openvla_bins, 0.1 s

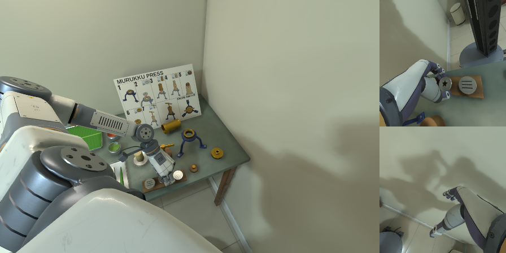R 306 127 113, 0 67 74, 93 -27 25, 96, tips 15 -12 123, 21 106 124, 4 106 125, -13 107 122, -28 104 102. L -112 217 682, -1 67 74, -73 -51 46, 37, tips 15 -20 124, 24 -72 125, 6 -72 125, -10 -40 62, -21 -40 55. Base. Head 39 47. Camera 685, 0 -68 -74

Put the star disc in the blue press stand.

128 128 128 128 128 128 255 128 128 128 128 128 128 128 128 128 128 128 128 128 128 128 130 117 123 128 128 128 59 128 128 128 128 128 128 128 128 128 128 128 127 128 128 128 128 128 128 128 128
